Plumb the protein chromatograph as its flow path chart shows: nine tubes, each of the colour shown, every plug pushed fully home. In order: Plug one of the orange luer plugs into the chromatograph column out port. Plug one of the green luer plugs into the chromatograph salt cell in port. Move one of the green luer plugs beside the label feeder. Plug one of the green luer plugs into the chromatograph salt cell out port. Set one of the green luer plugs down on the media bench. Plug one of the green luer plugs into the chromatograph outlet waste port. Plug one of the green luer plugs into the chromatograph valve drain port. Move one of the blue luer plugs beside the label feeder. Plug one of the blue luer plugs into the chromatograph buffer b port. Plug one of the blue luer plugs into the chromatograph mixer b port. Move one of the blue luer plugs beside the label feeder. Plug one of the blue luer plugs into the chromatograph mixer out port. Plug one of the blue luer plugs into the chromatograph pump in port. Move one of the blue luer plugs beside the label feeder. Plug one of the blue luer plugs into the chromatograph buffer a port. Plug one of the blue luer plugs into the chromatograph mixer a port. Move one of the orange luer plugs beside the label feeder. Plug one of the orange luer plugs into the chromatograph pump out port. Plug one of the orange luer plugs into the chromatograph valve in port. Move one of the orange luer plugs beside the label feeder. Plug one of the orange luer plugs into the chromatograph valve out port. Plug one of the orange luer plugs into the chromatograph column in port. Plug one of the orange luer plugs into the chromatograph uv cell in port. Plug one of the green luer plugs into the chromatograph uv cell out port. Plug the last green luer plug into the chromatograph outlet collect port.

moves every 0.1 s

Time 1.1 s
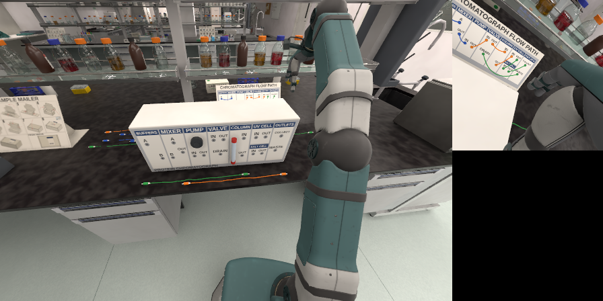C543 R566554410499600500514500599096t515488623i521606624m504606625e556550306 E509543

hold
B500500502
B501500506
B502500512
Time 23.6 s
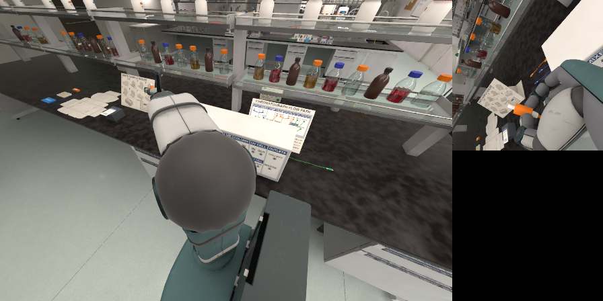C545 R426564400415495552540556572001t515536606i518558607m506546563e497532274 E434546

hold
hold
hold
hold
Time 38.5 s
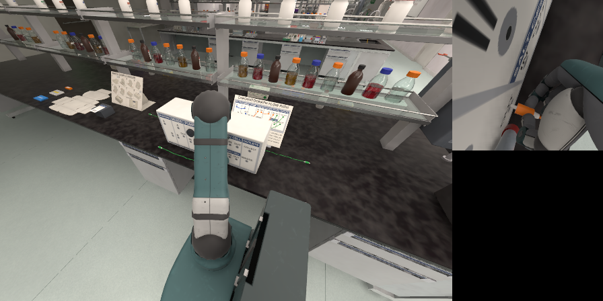C545 R490677411459560568555576466000t514537605i518558608m506546563e492549336 E434546

R500500501502500500500
R500500501503501500500
R500499501503502501500
R500499501503502501500
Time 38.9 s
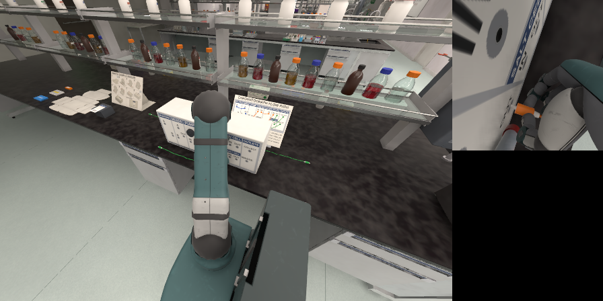C545 R490677411460558571554578467000t514538605i520558608m506546563e492549336 E434546

R500499502504501501500
R501498502504501501500
R501498502504502501500
hold
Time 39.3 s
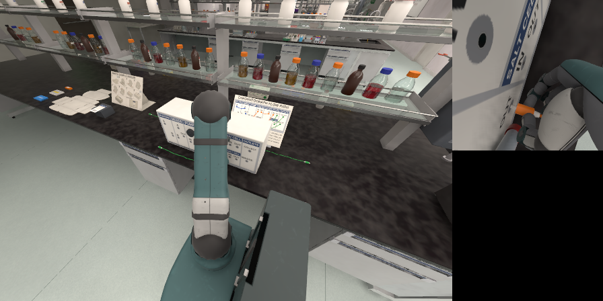C545 R490677411461554575552580470000t513538605i520558608m506546563e492549336 E434546

R501498502502500500500
hold
R501498502501500500500
hold
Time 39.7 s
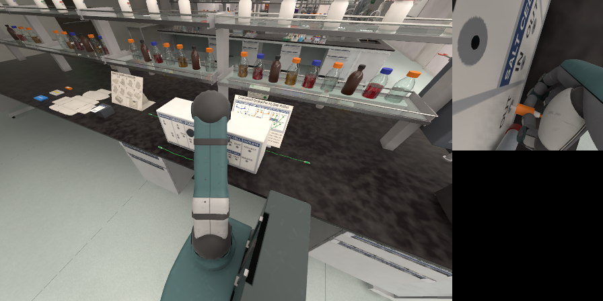C545 R490677411461553575552580471000t513538605i520558608m506546563e492549336 E434546

hold
R501497502
hold
R501496502
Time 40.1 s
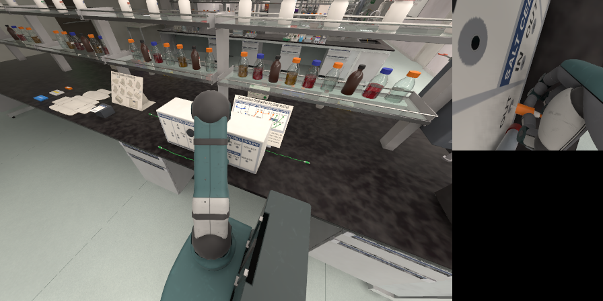C545 R490677411461553576552580471000t513538605i520559608m506546563e492549336 E434546

hold
R501496503t506516490i502483489
R502497504
hold
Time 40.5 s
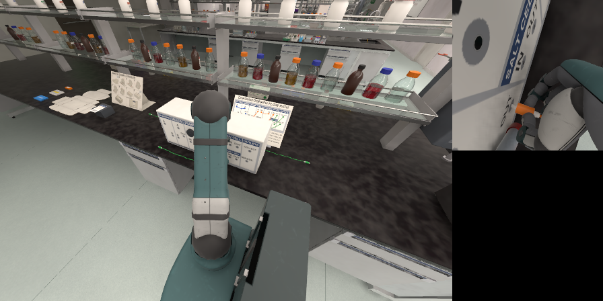C545 R490676411461553576552580471000t514538605i519559608m506546563e492549336 E434546

hold
hold
hold
hold
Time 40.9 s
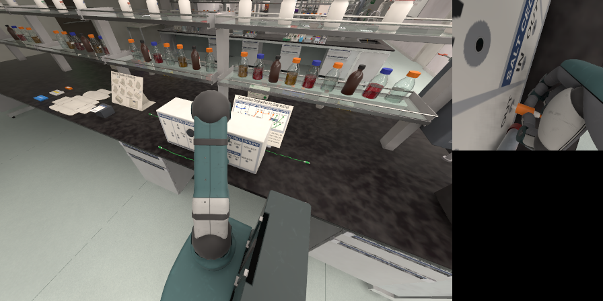C545 R490676412461553576552580471000t514538605i519559608m506546563e492549336 E434546

R501498504499500500500
R502497505
R502497507
R502497508502500500500
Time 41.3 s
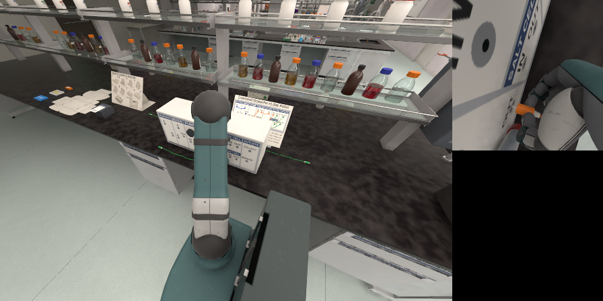C545 R490676412461554575552580469000t514538605i519559608m506546563e492549336 E434546

R502498508503500500500
R503498508
R503498509
R503498509
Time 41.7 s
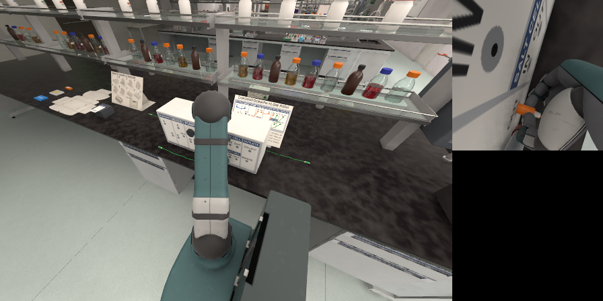C545 R491676413462552576552580471000t514538605i519559608m506546563e493550337 E434546

R502498508501500500500
hold
R502498507
hold
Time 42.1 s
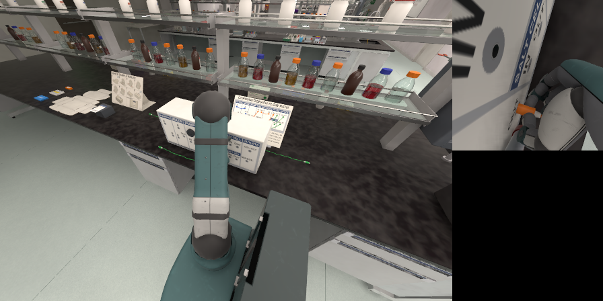C545 R491676414462552576552580471000t513538605i519559608m506546563e493550337 E434546

hold
R500499505
R499499503t505512494i502486492
Rt502504498i501495498
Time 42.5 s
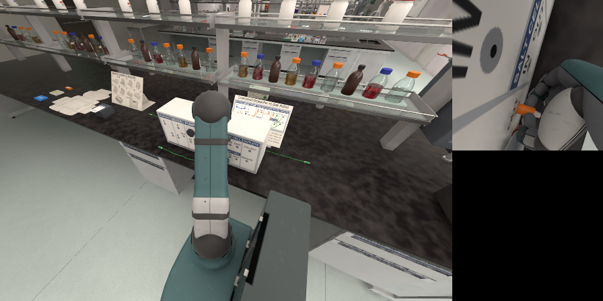C545 R491676413462552576552581471000t514538605i520559609m506546563e493550337 E434546

R500499503t499499500i498501500
Rt499497500i496503499
Rt499494501i498504500
Rt502493500i499506499m500499505
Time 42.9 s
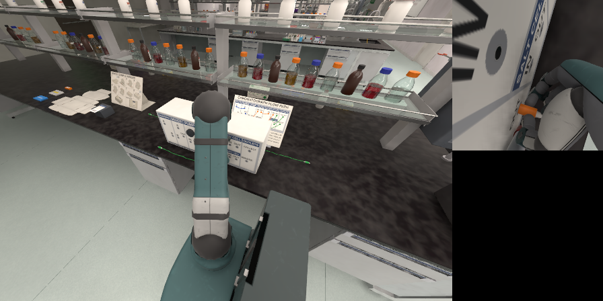C545 R491676414462552577552581471004t513535605i519563608m506546563e492550337 E434546

Rt503493501i498505499m500499506
Ri499502499m500500506
Rt502498501m500500506
Ri500499500m500499505
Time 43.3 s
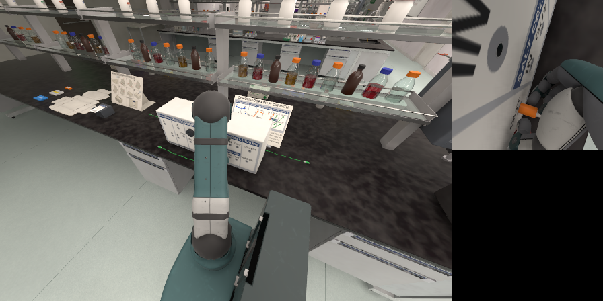C545 R491676414462552577552581471012t516529606i517567608m506545570e492550337 E434546

Rm500499504
R500498497t501500500
R501496492m500500502
R502493483m500500501
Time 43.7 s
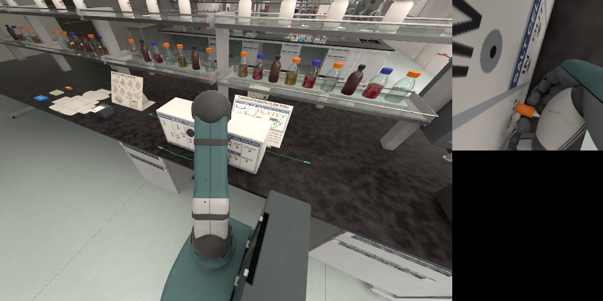C545 R491675412462552577552581471011t517528606i517566608m506544574e493549335 E434546

R502488476
R495478473501496499500
R486468474502491497500
R478462477503488496500
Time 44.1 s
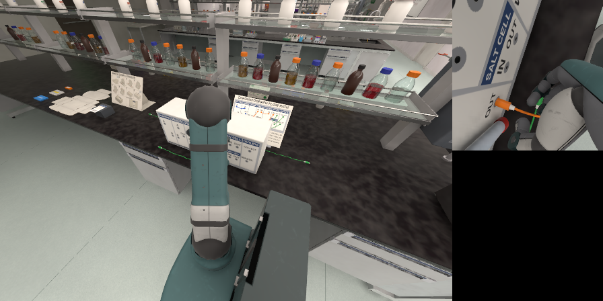C545 R489666401458551575555580476011t517528606i517566608m506544574e492541323 E434546

R474460480504486496500
R473462484504484495500
R473467487504483494500
R475474492504483494500
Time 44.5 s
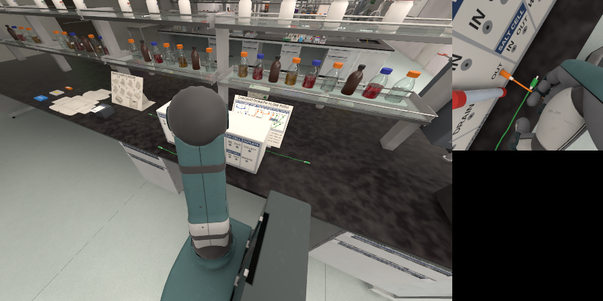C545 R478650394446551567564576494011t517528606i517566608m506544574e490534304 E434546

R477480495505484494500
R478485498505484493500
R479489500505483493500
R481492502506484493500
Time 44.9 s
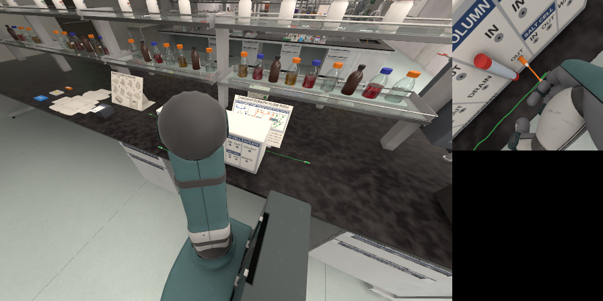C545 R469644392436552557571569516011t517528606i517566608m506544574e490532297 E434546

R481494503506484493500
R482495504505484492500
R483497505505484492500
R484499506506485492500
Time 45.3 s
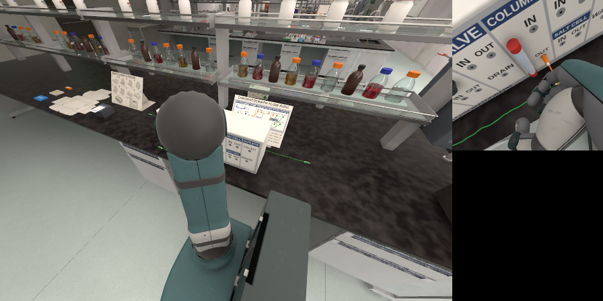C545 R462642393431556545572558538011t517528606i517566608m506544574e489532298 E434546

R484499506506485492500
R484499507506485491500
R484500507507485491500
R484501507507485491500
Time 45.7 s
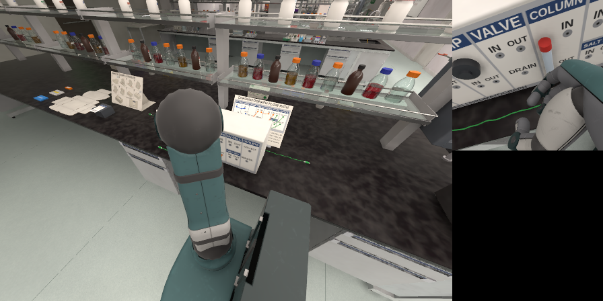C545 R455642396429561535568544558011t517528606i517566608m506544574e488533301 E434546

R484500507507486491500
R484500507507486491500
R484500506507486491500
R484501506507486491500
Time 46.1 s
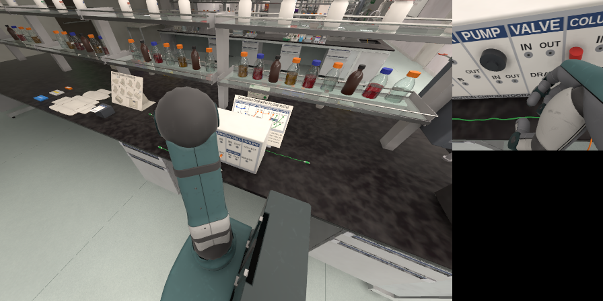C545 R450642398431567528560531574011t517528606i517566608m506544574e486534305 E434546

R484500506507486491500
R484500507507486491500
R484501506507487491500
R484500506507487491500
